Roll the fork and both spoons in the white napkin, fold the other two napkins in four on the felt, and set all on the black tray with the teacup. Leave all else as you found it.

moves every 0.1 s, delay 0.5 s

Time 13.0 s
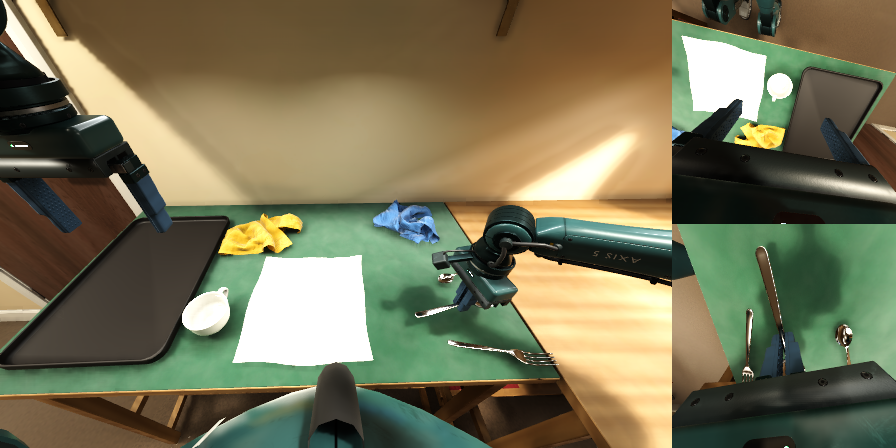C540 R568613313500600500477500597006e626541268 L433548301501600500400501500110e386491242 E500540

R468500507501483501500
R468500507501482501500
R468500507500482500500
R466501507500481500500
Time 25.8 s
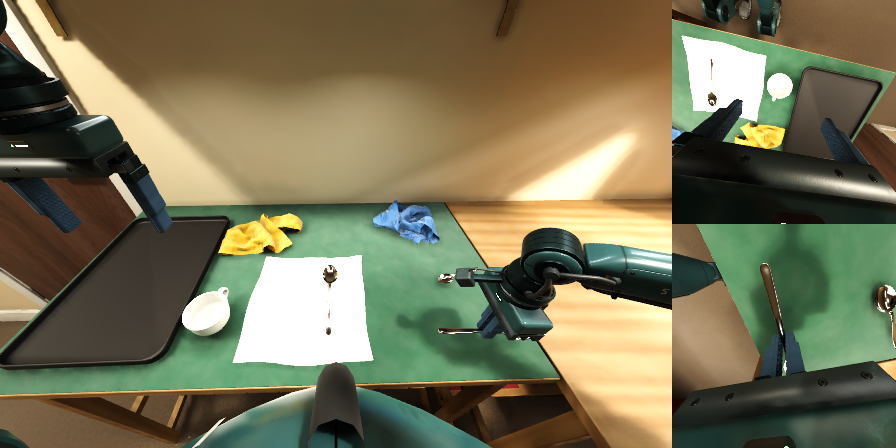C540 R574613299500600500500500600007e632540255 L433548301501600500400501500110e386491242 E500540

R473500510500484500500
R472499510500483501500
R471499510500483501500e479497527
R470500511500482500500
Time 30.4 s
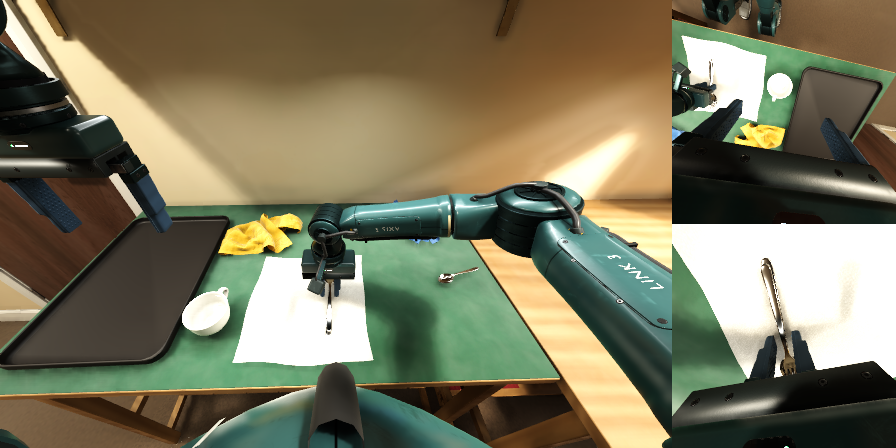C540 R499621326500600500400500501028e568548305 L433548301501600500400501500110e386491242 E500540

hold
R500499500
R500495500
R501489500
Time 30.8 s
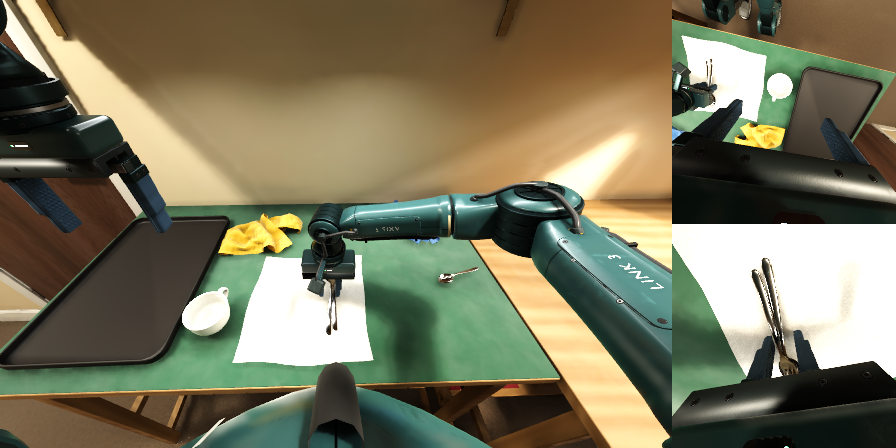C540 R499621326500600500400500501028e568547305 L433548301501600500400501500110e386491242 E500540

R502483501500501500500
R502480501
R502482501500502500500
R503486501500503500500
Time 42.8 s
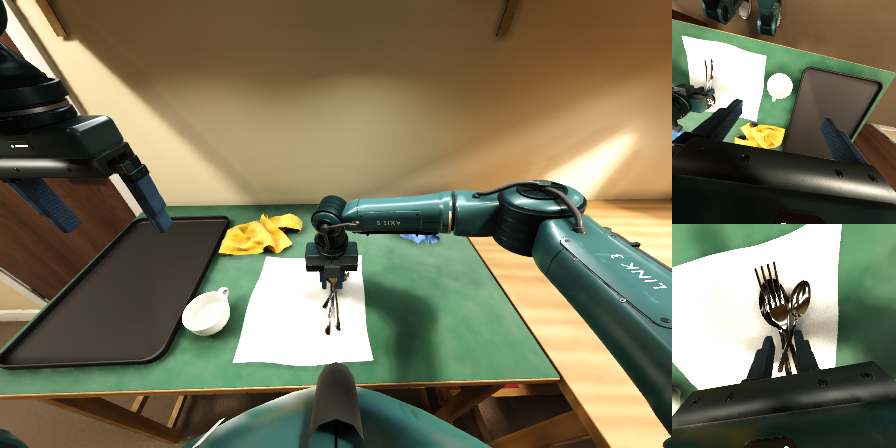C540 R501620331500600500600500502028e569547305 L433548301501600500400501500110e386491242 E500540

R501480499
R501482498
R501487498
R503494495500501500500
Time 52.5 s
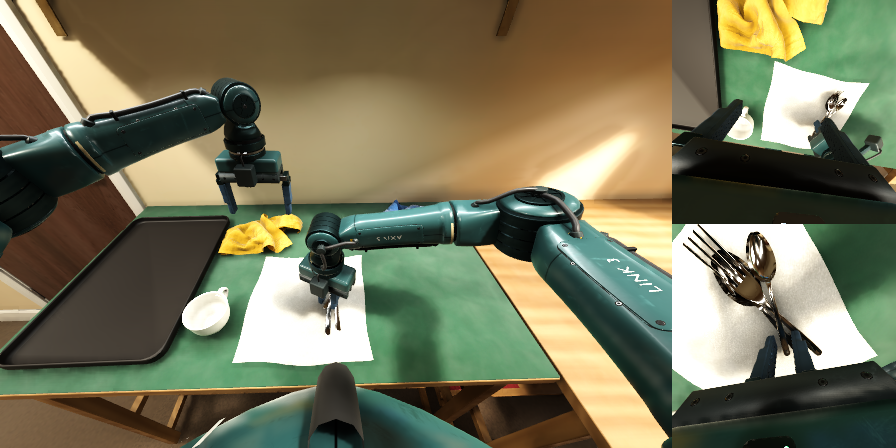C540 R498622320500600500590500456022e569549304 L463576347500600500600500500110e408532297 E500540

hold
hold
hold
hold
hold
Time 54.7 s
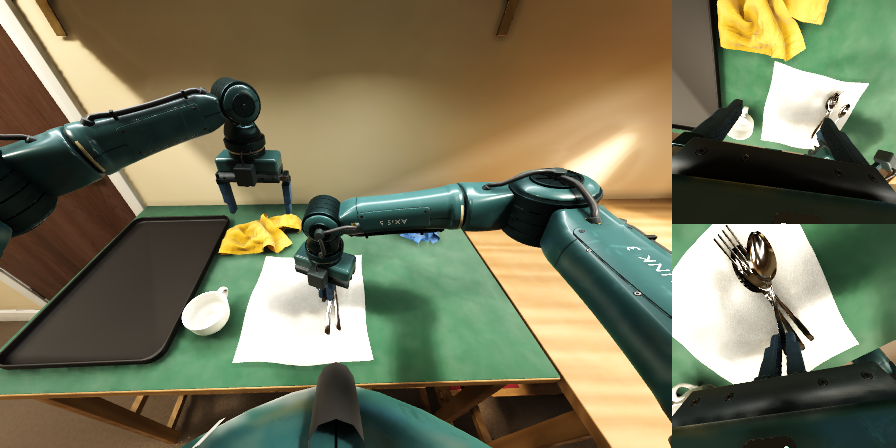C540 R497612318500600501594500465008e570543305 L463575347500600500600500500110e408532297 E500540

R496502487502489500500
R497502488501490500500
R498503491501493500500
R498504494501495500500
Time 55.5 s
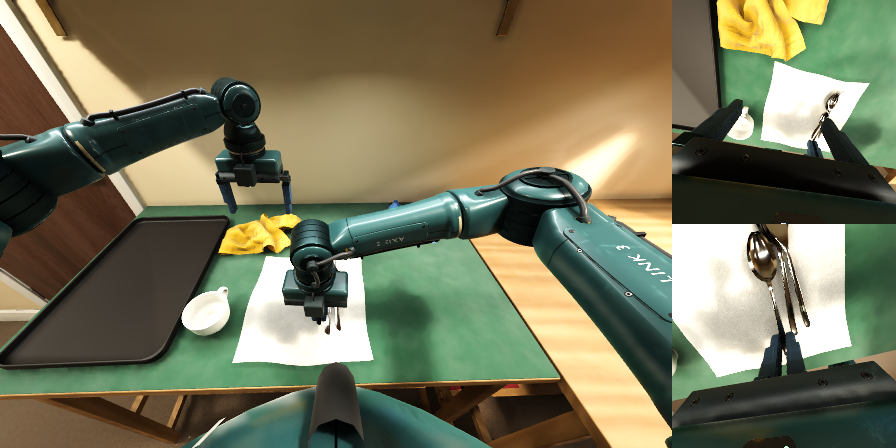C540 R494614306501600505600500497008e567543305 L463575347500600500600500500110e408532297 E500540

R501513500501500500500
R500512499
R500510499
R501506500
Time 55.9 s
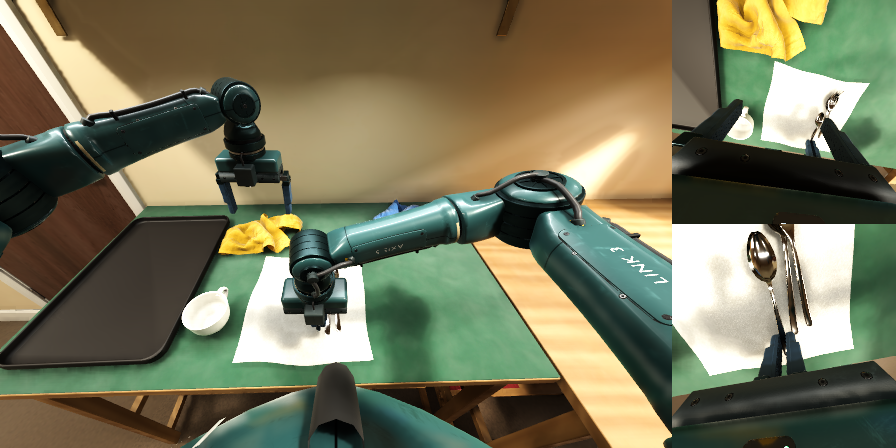C540 R494617305500600506600500501008e566545305 L463575347500600500600500500110e408532297 E500540

R501503500
hold
hold
hold
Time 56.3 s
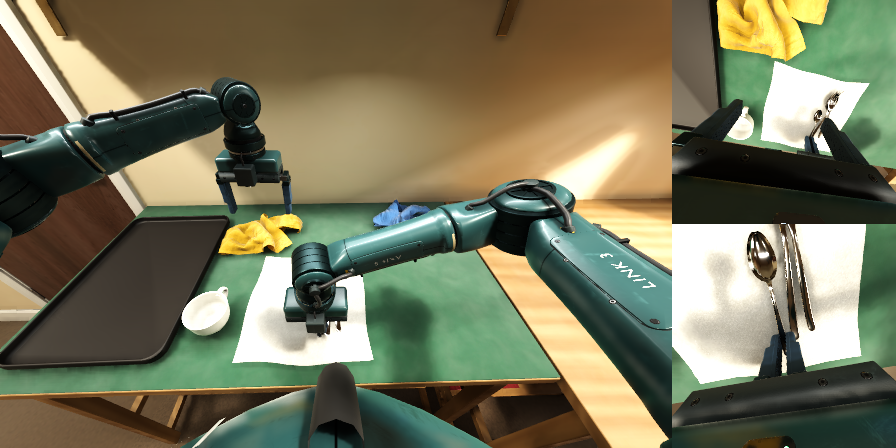C540 R494623305500600507600499501008e566547305 L463575347500600500600500500110e408532297 E500540

R500500501500501501500
R500500501500503501500
R500500500500505500500
R501500500500504500512
R500500500500502500500
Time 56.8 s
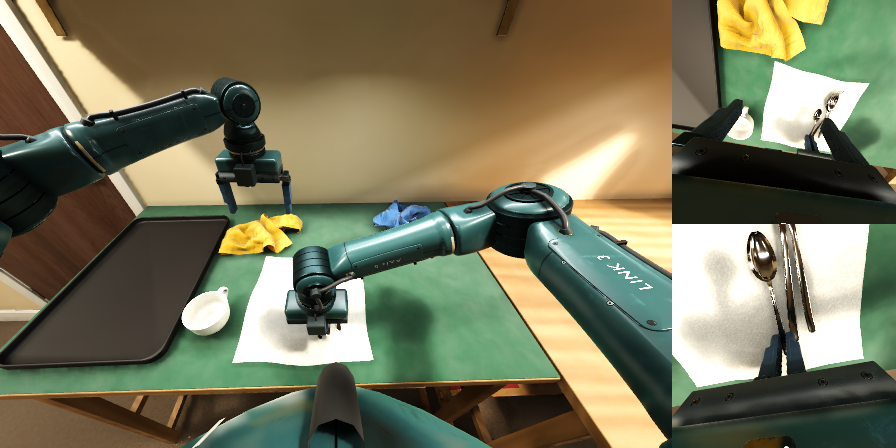C540 R494624305500600507600499501008e566548305 L463575347500600500600500500110e408532297 E500540

R500500500
hold
hold
hold
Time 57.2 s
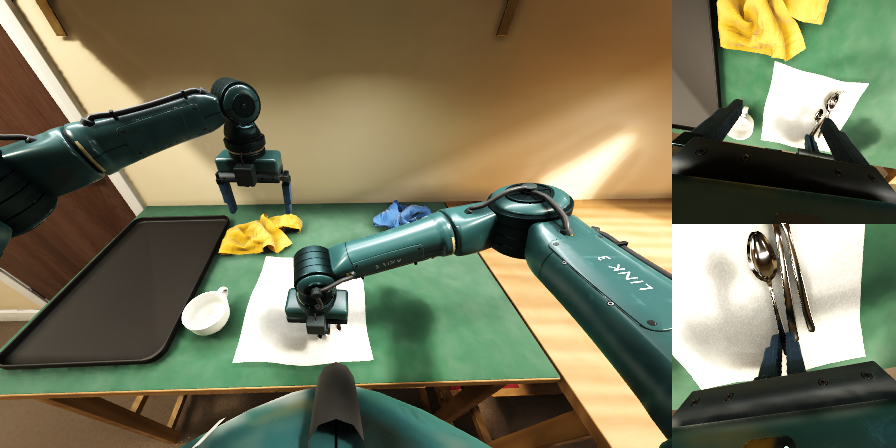C540 R494624305500600507600500495008e566548305 L463575347500600500600500500110e408532297 E500540

R501496500 L502501500500500500493
R501492499499500500500 L505503500500500500485
R501489499 L509505501
R501487499498499500500 L513507501501500500491
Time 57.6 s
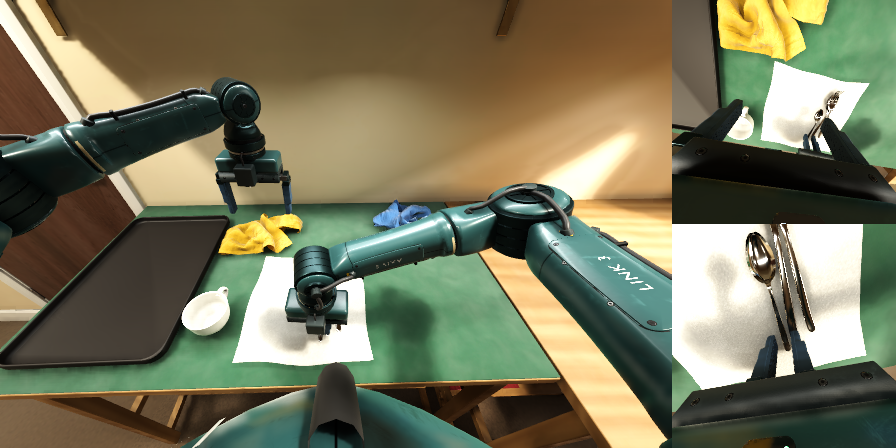C540 R494624305500600507600500495020e566548305 L463575347500600500600500500110e408532297 E500540

R501488499 L518510502
R502491498498499500500 L521512502500500500493
R503496498 L524514502
R505499498499499500500 L527515502500500500493
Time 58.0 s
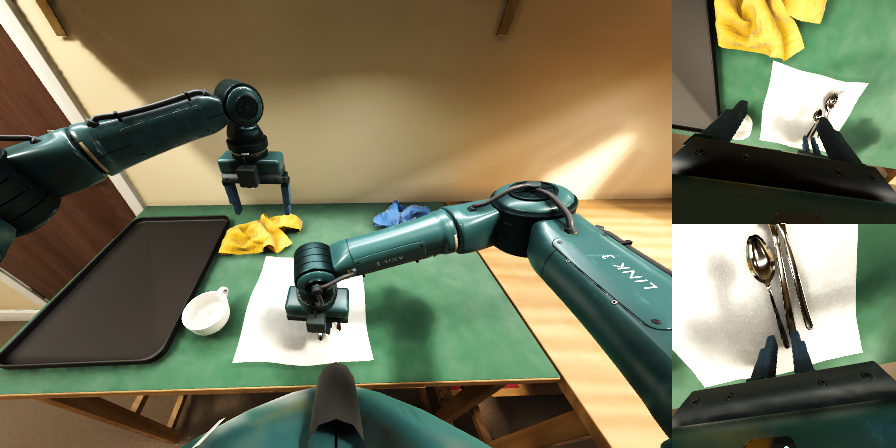C540 R495621305500600506600500494020e567547305 L465577347500600500600500500095e410533297 E500540

R507500497 L528516503
R509501496499499500504 L529518503500500500493e524504508
R512501496 L530519503
R514501496499500500500 L531519503501501500492
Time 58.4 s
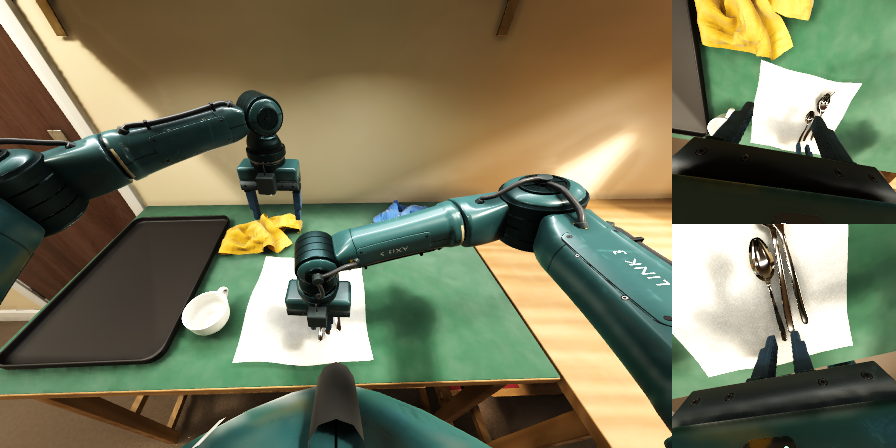C540 R495617304500600503600500496020e569545305 L474582347500600500600500500081e416535300 E500540

R514501496499499500500 L532520502
R515502495 L530520502500500500493
R515502495e514497497 L529520503
R515501495499500500500e512495497 L528520503501500500493
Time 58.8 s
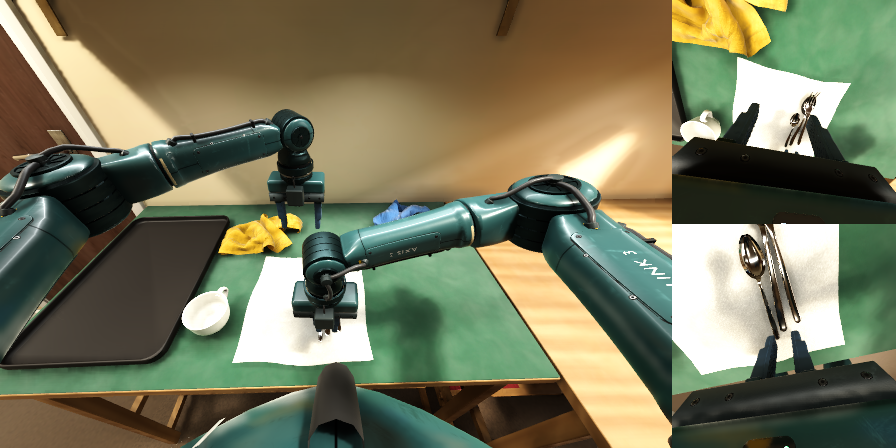C540 R500617302500600502600500497024e573545304 L487590348500600499600500500067e427538304 E500540

R514501496499499500500e512496497 L526519502
R513502496e512500496 L523519502500500500493e525508499
R511502496 L519518502
R510502498500500500506 L516517501501500499493
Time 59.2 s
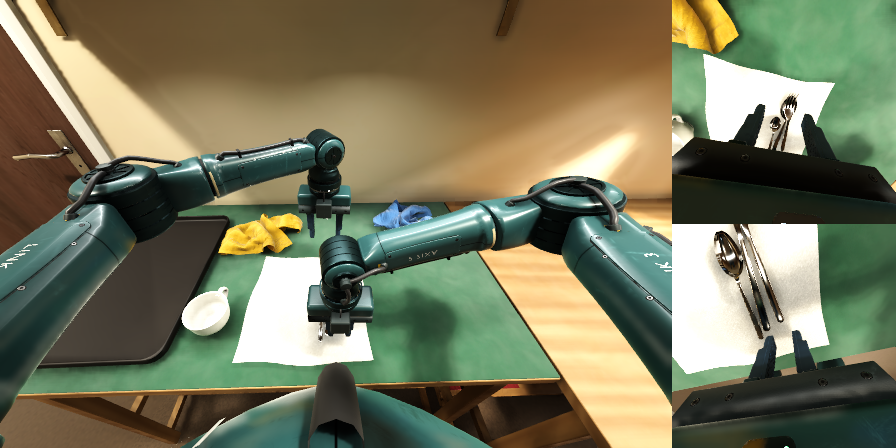C540 R506618300500600501600500498024e579545303 L501599349500600499600500499052e440543306 E500540

R507503498 L512517501
R504502499 L508515501
R502503499 L505515500
R501504500 L503515500
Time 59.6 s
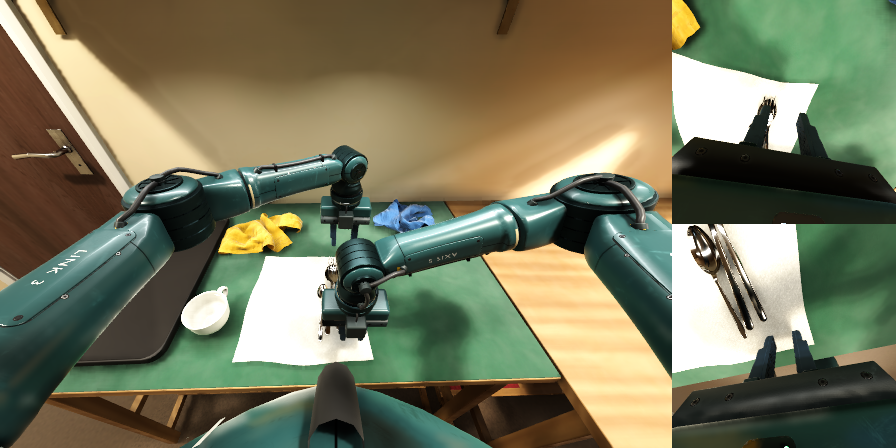C540 R512618299500600501600500499024e584544302 L511607350500600499600500500038e451547306 E500540

R501505500 L501515501
R501506500 L501515500
R500506500 L501513500
R500506500 L501512500
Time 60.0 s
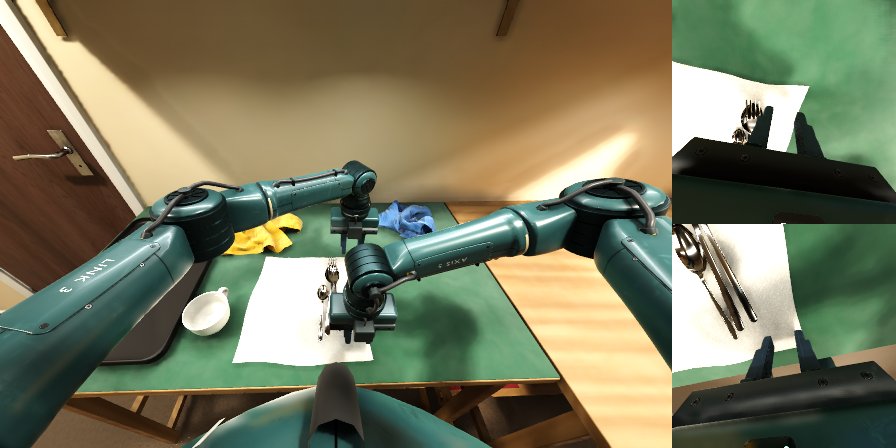C540 R514620298500600501600500499030e586544301 L515615350500600500600500500030e456551305 E500540

R500505500 L501509500
R500503500 L501506500
hold
hold
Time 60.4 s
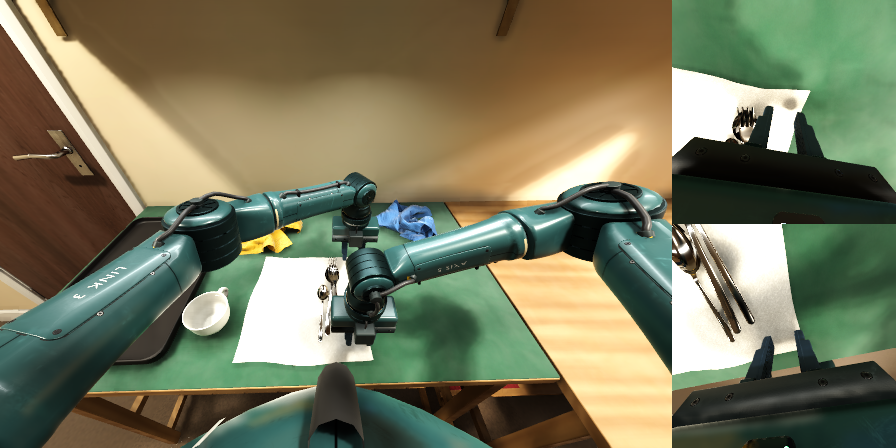C540 R514622298500600501600500499030e586546301 L516621350500600500600500500030e457554304 E500540

hold
R500501500 L499501500
R500503500 L499503500
R500504500 L499504500
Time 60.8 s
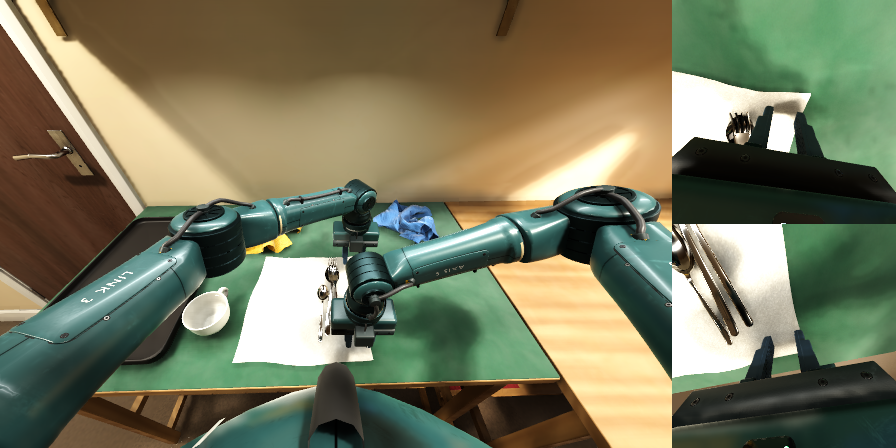C540 R514624298500600501600500499030e586547301 L516624350500600500600500500030e458556303 E500540

R500505500 L499505500
R500505500 L498505500
R500503500
L499501500
R500502500
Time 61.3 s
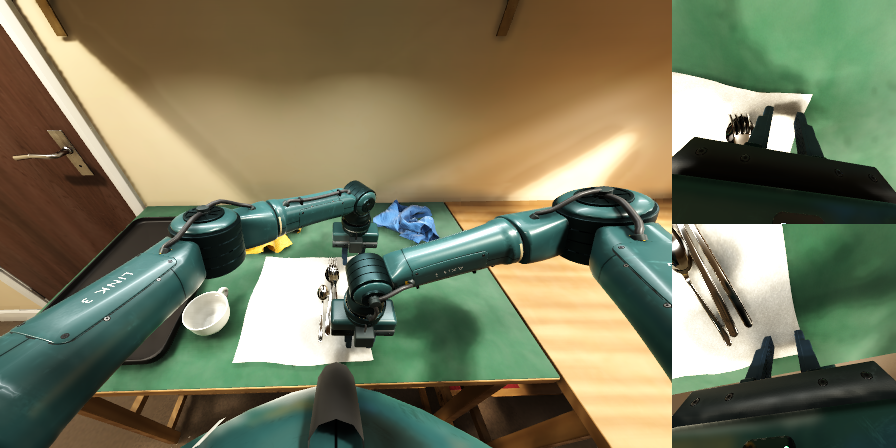C540 R514625298500600501600500499030e586547301 L516625350500600500600500500030e458556303 E500540

hold
R500502500499500500500
hold
hold
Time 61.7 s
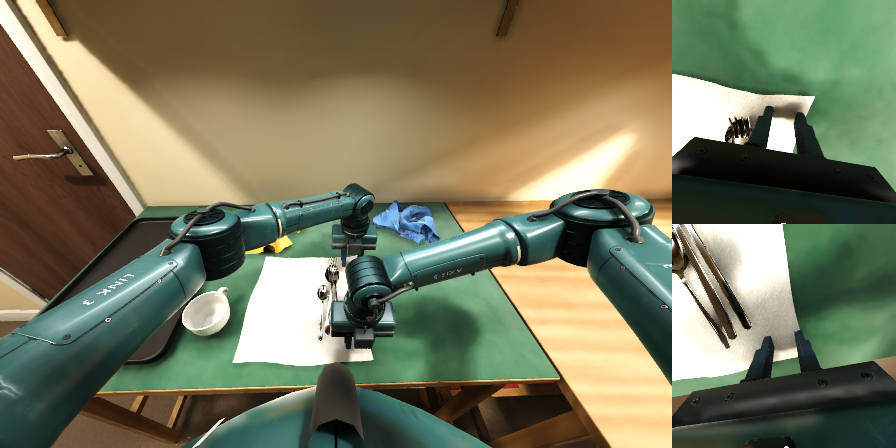C540 R514626298500600501600500499030e586548301 L515626350500600500600500500031e458557303 E500540

R499502500500500500495 L499501500500500501495
R498502500500500500490 L498501500500500501491
R497502500 L497501500
R497501500500500500496 L497501501500500500495
R497501500 L497501501
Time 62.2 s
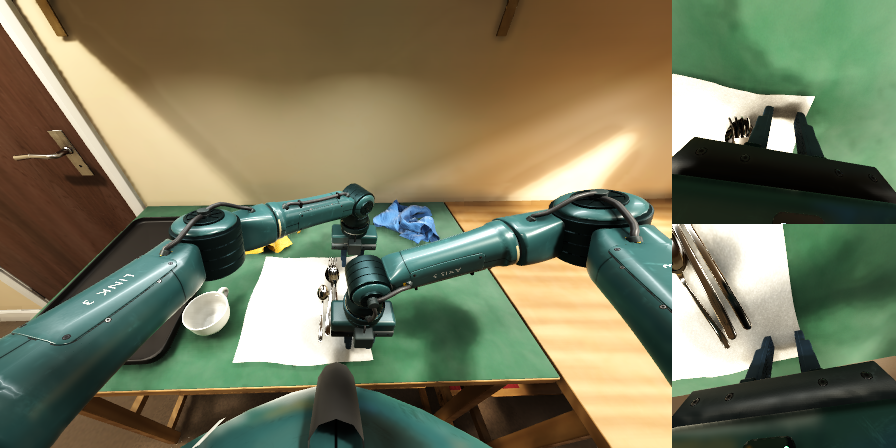C540 R514626298500600500600500499030e586548301 L515626350501600500600499500031e458557303 E500540

R497502500500500501495 L497501500500500500495
L497501500
R497501500500500500496 L497501500500500500497
L497501500
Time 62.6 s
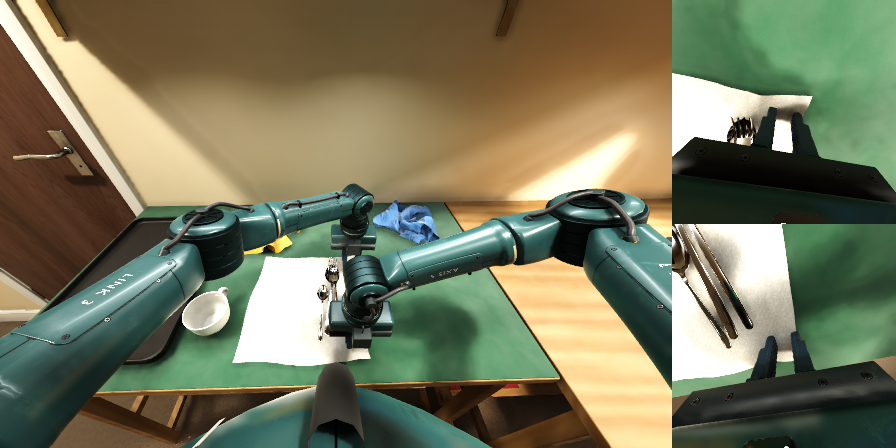C540 R513626298501600500600499500017e584548301 L514626351500600500600500500017e457557303 E500540

R497502500
L499501500
R499502499499500501500
R499502499499500501497 L499501500500500500497
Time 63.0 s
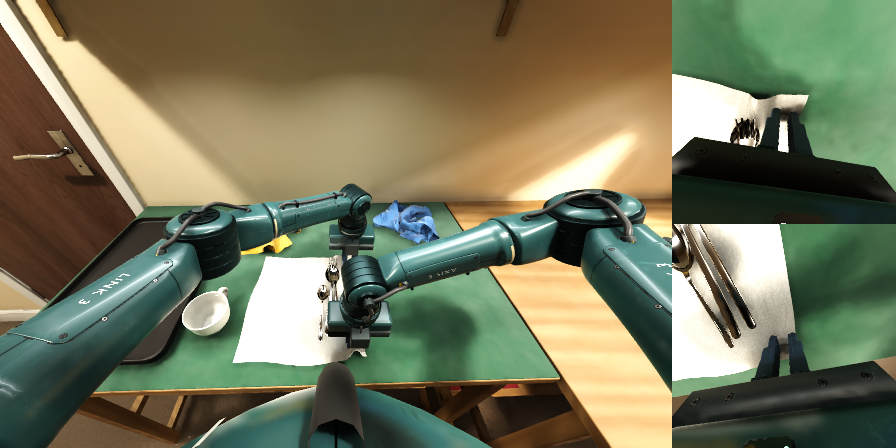C540 R513626298501600501600499500010e584548301 L513626350500600500600500500008e456557304 E500540

hold
L499501501500500501506
hold
hold
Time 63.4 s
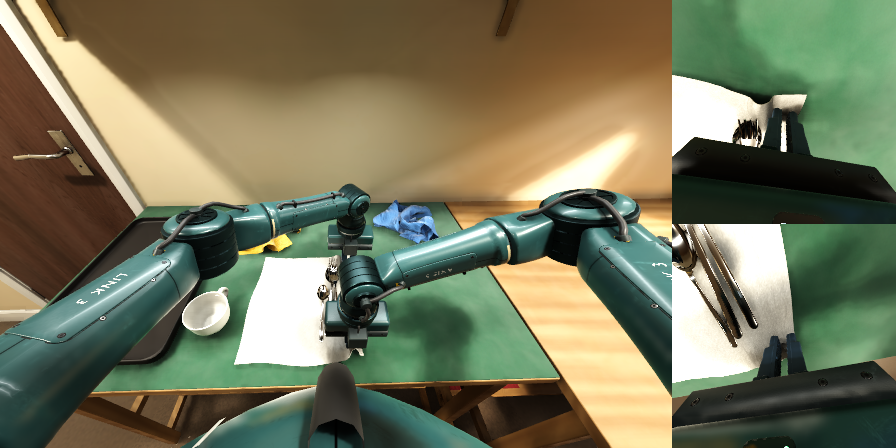C540 R512626298500600500600500499010e583548302 L513626350500600500600500500008e455557304 E500540

hold
L501501500500500500495
hold
hold
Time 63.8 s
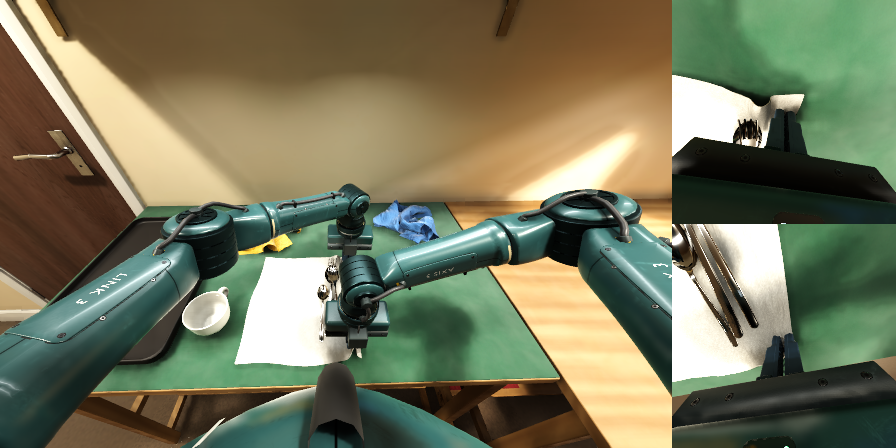C540 R512626298500600500600500499004e583549302 L512626351500600500600500500003e455557304 E500540

R500502500500500500495
hold
hold
hold
hold
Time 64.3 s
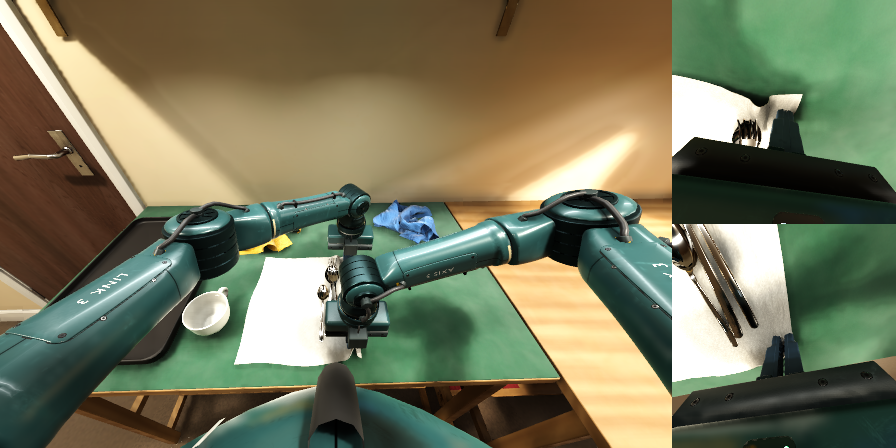C540 R512626298500600500600500499004e583549302 L513626350500600500600500500000e455557304 E500540

L501501501500500500510
L502501501500500500519
L502501501
L502501501500500500521
L503501501
L503502501500501499512
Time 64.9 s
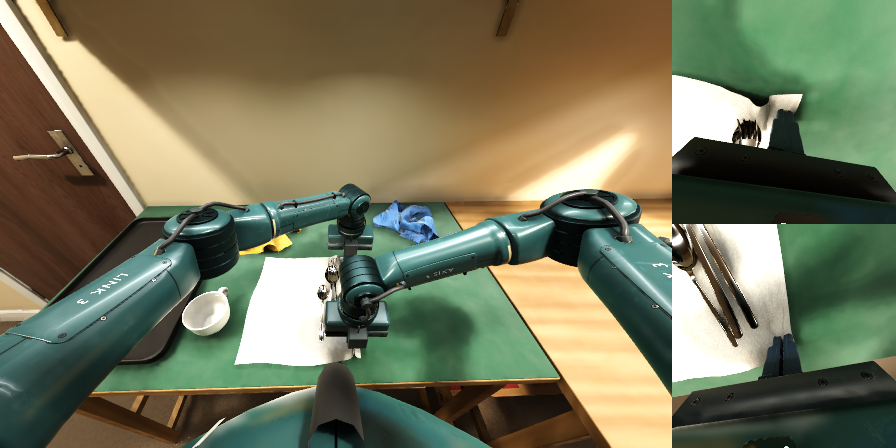C540 R512626298500600500600500499002e583548302 L513626351500600500600500500000e456557304 E500540

L503502501
L503502500500500500500
L503502500
L502502500500500499500
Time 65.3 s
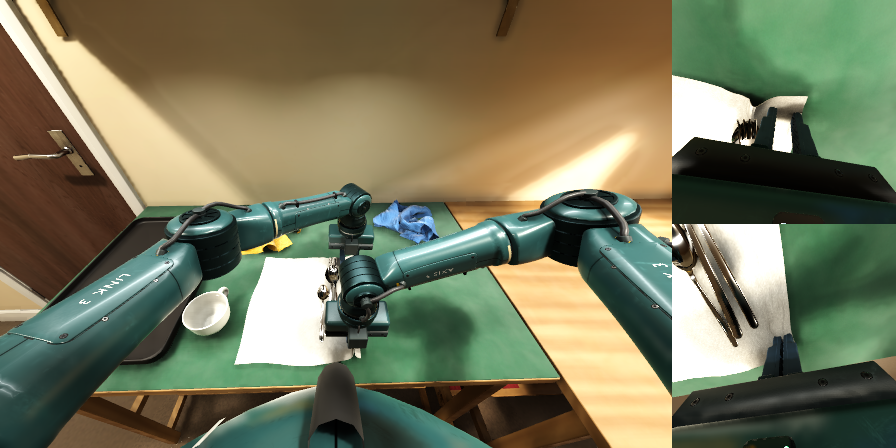C540 R512626298500600500600500499002e583548302 L513626351499600500600501500029e457557303 E500540

hold
L501502500500500499500
hold
hold
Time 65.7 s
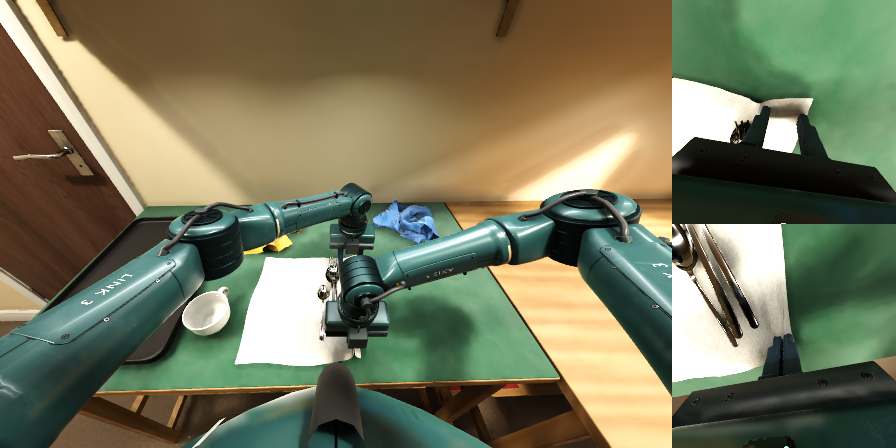C540 R512626298500600500600500499002e583549302 L514626351500600500600500499037e458557303 E500540

L500502500500500500495
L500502500500500500490
L499502501
L497502501500500500495
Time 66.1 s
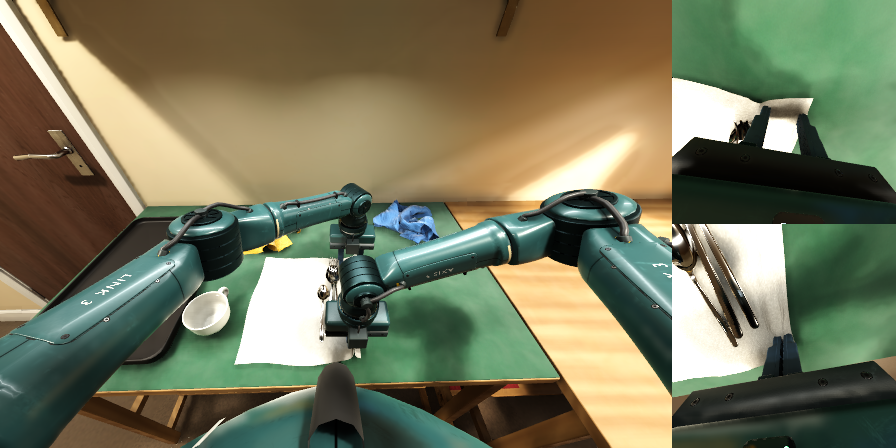C540 R512626298500600500600500499002e583548302 L514626351501600500600499499038e457557303 E500540

hold
L498502500500500500494
L497502500
L497502501500500501495
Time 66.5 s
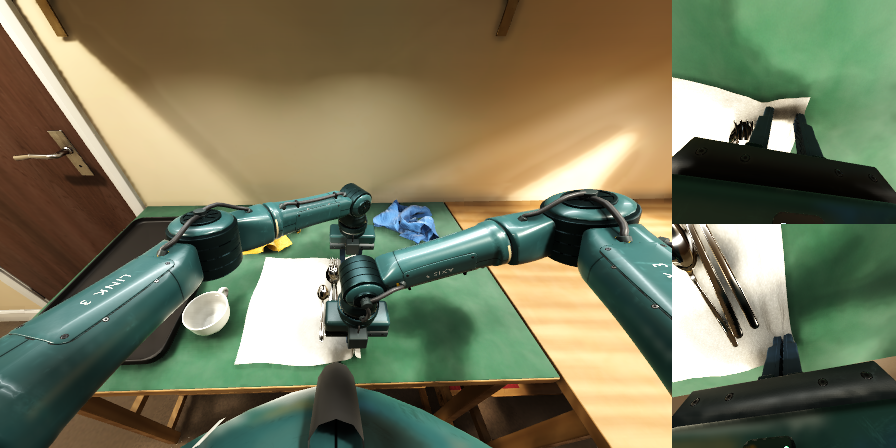C540 R512626298500600500600500499002e583549302 L514626351502600500600498499028e457557303 E500540

L497502501
L498502501500500500496
L497502501
hold
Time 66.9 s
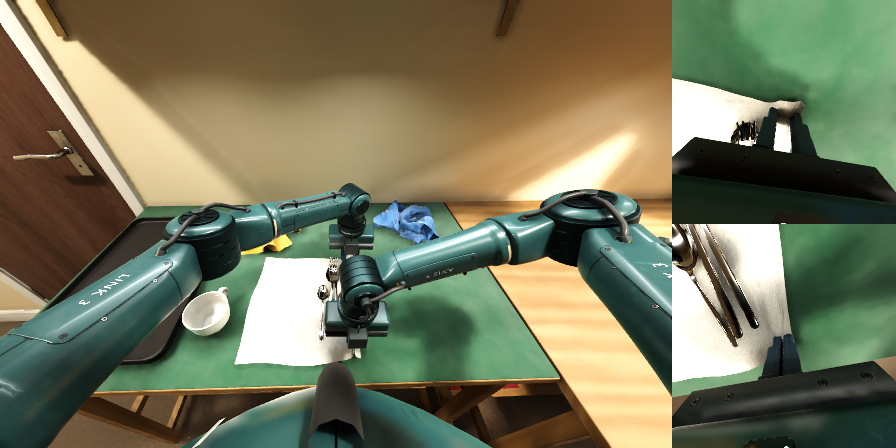C540 R512626298500600500600500499002e583549302 L514626351502600500600498499017e455557304 E500540

L498502500
L498502500500500501497
hold
L500502501500500500505
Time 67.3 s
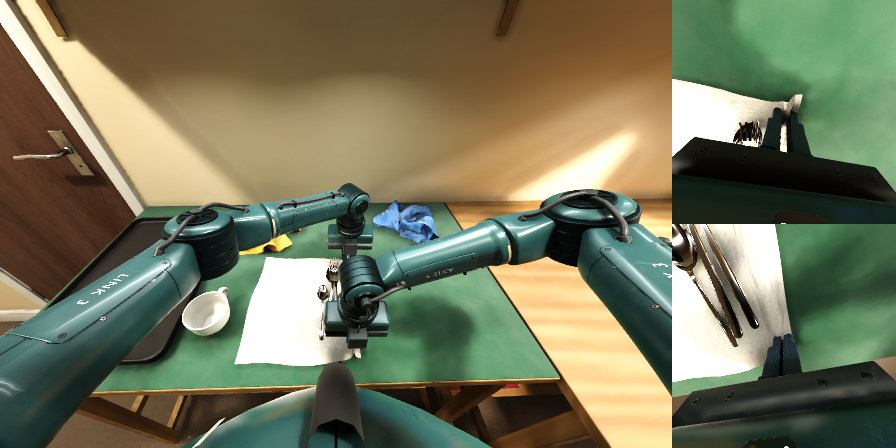C540 R512626298500600500600500499002e583549302 L513626351502600500600498499008e455557304 E500540

L499502501500500500495
hold
hold
hold
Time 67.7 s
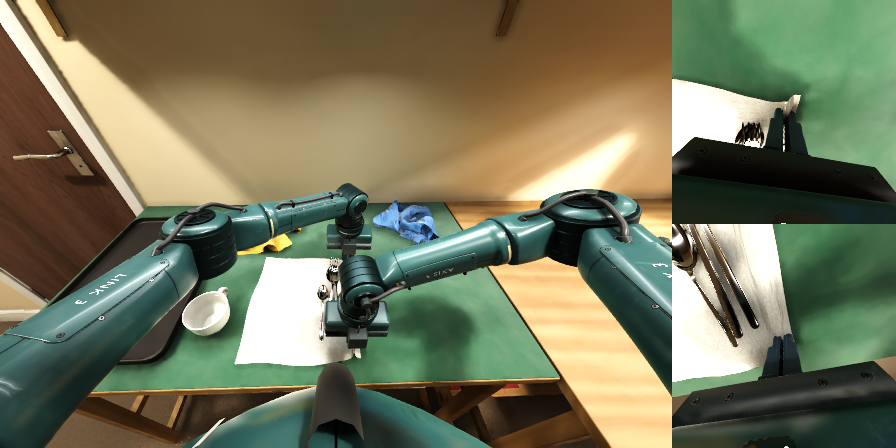C540 R512626298500600500600500499002e583549302 L512626351502600500600498499002e455557304 E500540

hold
hold
R500500500 L500500500
R499498500500500499500 L499498500500500499500e497495502
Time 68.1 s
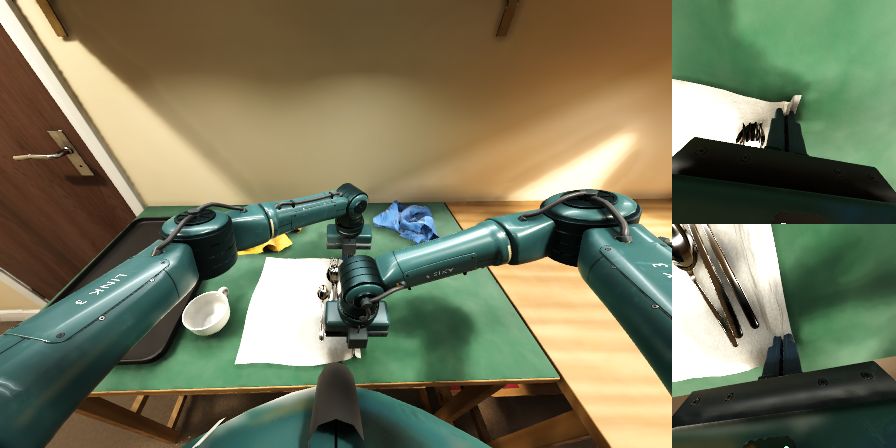C540 R512626298500600500600500499002e583549302 L512626351502600500600498499002e455557304 E500540

R499495500500500498500 L499494501
R498492500500500497500 L499490501500500498500
R498491500500500497500 L499489500500500497500
R498490500500500496500 L498489500500500497500
R497491500500500496500 L497489500500500497500
R497492500500500496500 L497490500500500496500
R496493500500500496500 L497492500500500495500
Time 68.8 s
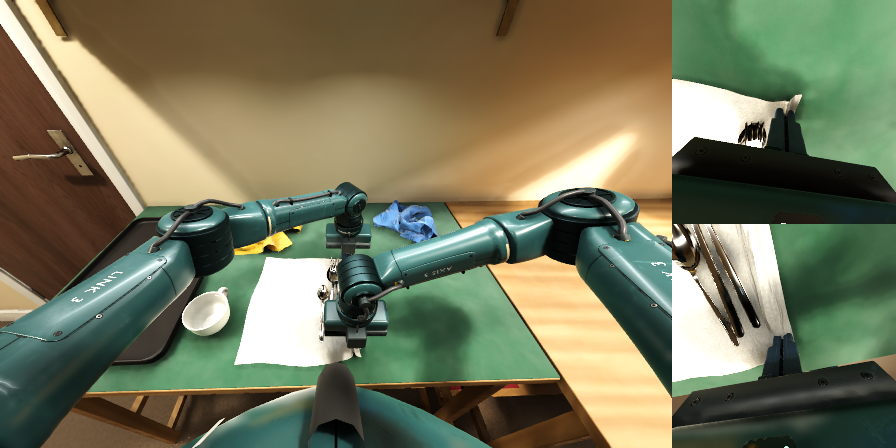C540 R512624298502600500600498499002e582547302 L512624351503600500600497499002e453555304 E500540

R494494500499500495500 L495494500500500495500
R492495500499500493500 L493494500500500494500
R491496500500500492500 L491494500499500493500
R490496500501500492500 L490495500499500492500
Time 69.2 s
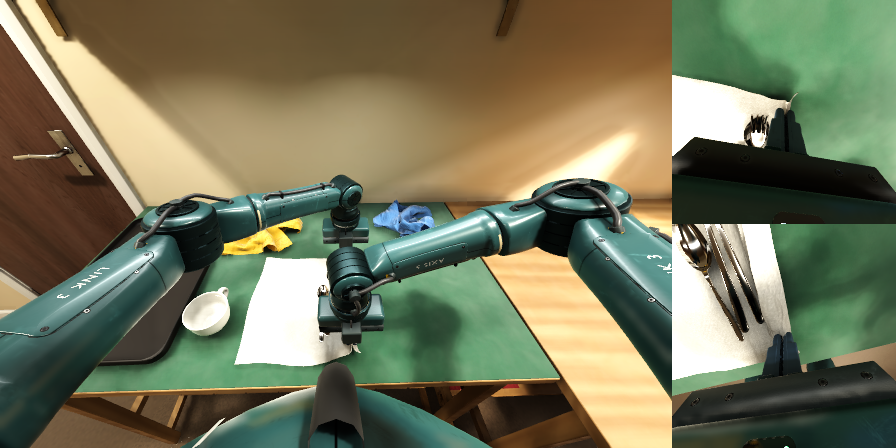C540 R510620298508600500600492499002e578545303 L511619351507600500600493499002e447554305 E500540

R490496500500500493500 L490495500500500492500
R490497500500500493500 L490495500500500493500
R491497500500500494500 L492496500500500494500
R493498500500500495500 L494498500500500495500
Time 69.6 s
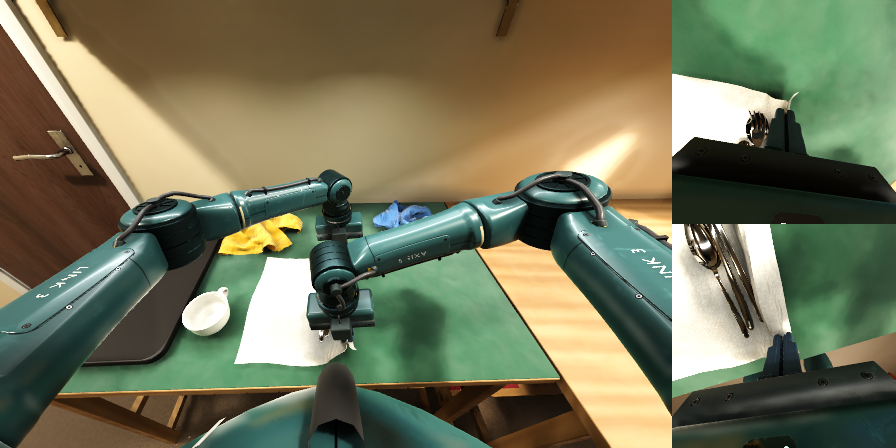C540 R507617298517599500599483499002e569543305 L508616351516599500599484499002e439554305 E500540

R496498500500500497500 L496499500500500497500
R498499500 L498499500
hold
hold
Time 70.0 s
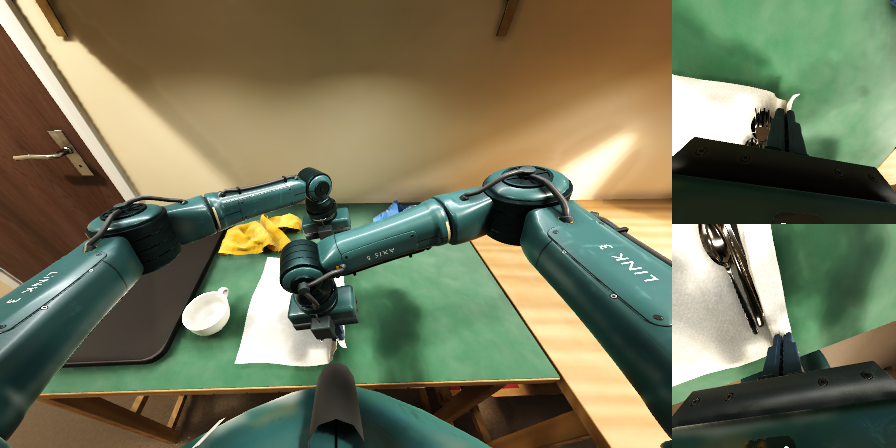C540 R503616298527596500596473499002e559542306 L504614351527596500596473499002e431556303 E500540

hold
R498501500500500499500 L498500501500500498500
R496502500500500497500 L496501500500500497500
R493502500500500496500 L493501500500500496500
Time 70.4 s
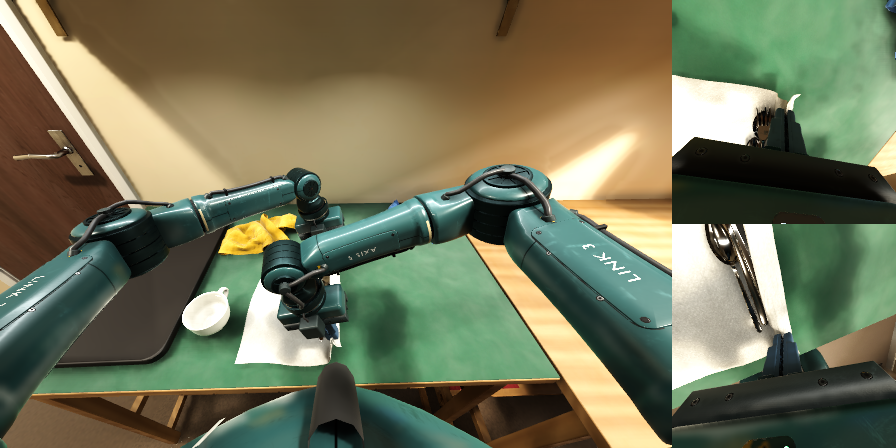C540 R501615298531595500595469499002e556542306 L502613351531595500595469499002e428556303 E500540

R491502499500500495500 L490501500500500495500
R488503499500500493500 L488501500500500493500
R487503500500500492500 L487502500500500492500
R486503500500500493500 L486502500500500492500
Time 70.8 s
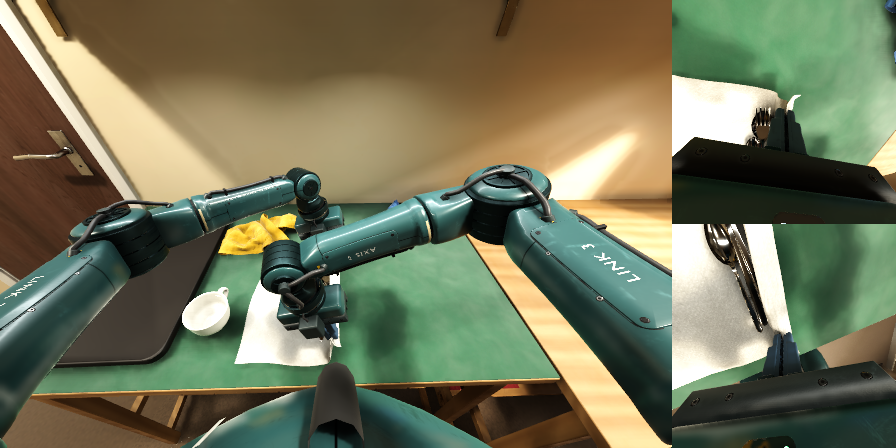C540 R500616298533595500595467499002e554542305 L502613351533595500595467499002e427557302 E500540

R487503500500500493500 L487501500500500493500
R488503500500499493500 L488501500500500493500
R489503500500499494500 L490501500500500494500
R492503500500500496500 L492501500500500496500
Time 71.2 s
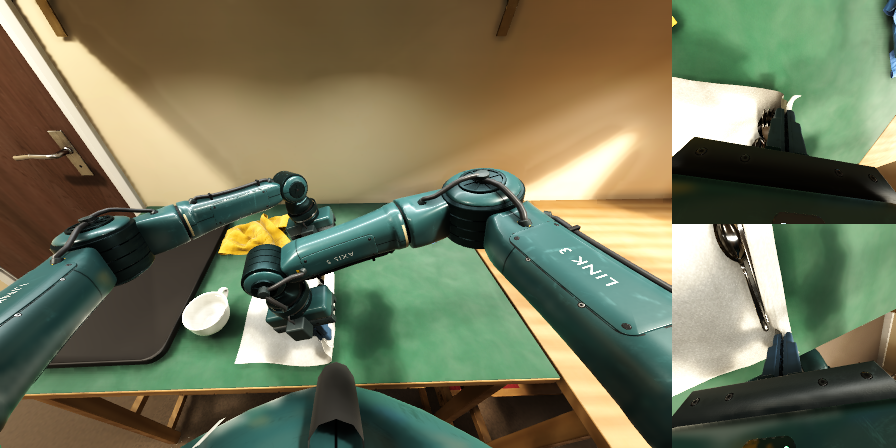C540 R496617298542591500591458499002e544544304 L497614351542591500591458499002e420560299 E500540

R495501499500500497500 L495501500500500497500
hold
R499500500
hold
